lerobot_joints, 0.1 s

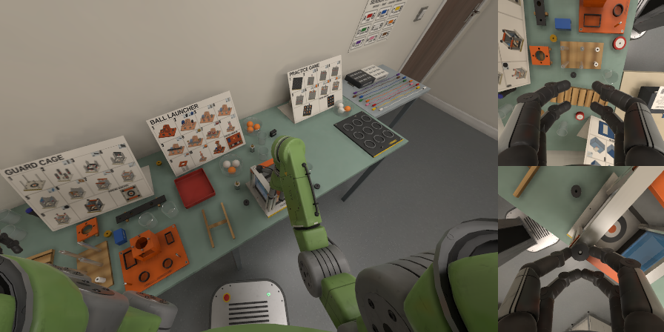R joints -9 -20 60 75 113 156 145, 446 -137 170, 0 -1 -100, 92 -39 0, 22, tips 17 -20 147, 18 19 147, -18 6 142, -18 -6 142. L joints 70 -5 88 33 69 -158 26, 232 617 284, 0 -1 -100, -89 -46 0, 30, tips 18 23 146, 18 -23 147, -18 -23 147, -18 23 146. Torso joints 818. Base. Camera 104 -3 835, 58 -4 -81, -6 -100 0
{"right_j1.pos": -9.5, "right_j2.pos": -20.0, "right_j3.pos": 60.5, "right_j4.pos": 75.3, "right_j5.pos": 112.9, "right_j6.pos": 155.7, "right_j7.pos": 145.3, "right_grip.pos": 18, "right_thumb_x.pos": 16.9, "right_thumb_y.pos": -19.6, "right_thumb_z.pos": 147.0, "right_index_x.pos": 18.4, "right_index_y.pos": 18.6, "right_index_z.pos": 146.7, "right_middle_x.pos": -18.4, "right_middle_y.pos": 6.2, "right_middle_z.pos": 142.2, "right_ring_x.pos": -18.4, "right_ring_y.pos": -6.2, "right_ring_z.pos": 142.2, "left_j1.pos": 70.3, "left_j2.pos": -5.0, "left_j3.pos": 88.5, "left_j4.pos": 32.9, "left_j5.pos": 69.3, "left_j6.pos": -158.4, "left_j7.pos": 26.3, "left_grip.pos": 24, "left_thumb_x.pos": 18.3, "left_thumb_y.pos": 23.2, "left_thumb_z.pos": 146.2, "left_index_x.pos": 18.4, "left_index_y.pos": -23.3, "left_index_z.pos": 146.7, "left_middle_x.pos": -18.4, "left_middle_y.pos": -23.3, "left_middle_z.pos": 146.6, "left_ring_x.pos": -18.4, "left_ring_y.pos": 23.1, "left_ring_z.pos": 146.4, "t1.pos": 818.0, "forward.pos": 0.0, "left.pos": 0.0, "turn_left.pos": 0.0}

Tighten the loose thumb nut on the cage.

{"right_j1.pos": -9.3, "right_j2.pos": -20.2, "right_j3.pos": 60.6, "right_j4.pos": 75.4, "right_j5.pos": 112.8, "right_j6.pos": 155.9, "right_j7.pos": 145.5, "right_grip.pos": 20, "right_thumb_x.pos": 16.9, "right_thumb_y.pos": -21.1, "right_thumb_z.pos": 147.0, "right_index_x.pos": 18.4, "right_index_y.pos": 21.1, "right_index_z.pos": 146.8, "right_middle_x.pos": -18.4, "right_middle_y.pos": 8.1, "right_middle_z.pos": 142.2, "right_ring_x.pos": -18.4, "right_ring_y.pos": -8.1, "right_ring_z.pos": 142.2, "left_j1.pos": 70.3, "left_j2.pos": -5.1, "left_j3.pos": 88.5, "left_j4.pos": 32.9, "left_j5.pos": 69.3, "left_j6.pos": -158.4, "left_j7.pos": 26.3, "left_grip.pos": 24, "left_thumb_x.pos": 18.3, "left_thumb_y.pos": 23.2, "left_thumb_z.pos": 146.1, "left_index_x.pos": 18.4, "left_index_y.pos": -23.4, "left_index_z.pos": 146.7, "left_middle_x.pos": -18.4, "left_middle_y.pos": -22.7, "left_middle_z.pos": 146.5, "left_ring_x.pos": -18.4, "left_ring_y.pos": 23.2, "left_ring_z.pos": 146.4, "t1.pos": 818.0, "forward.pos": 0.1, "left.pos": -0.1, "turn_left.pos": 0.0}
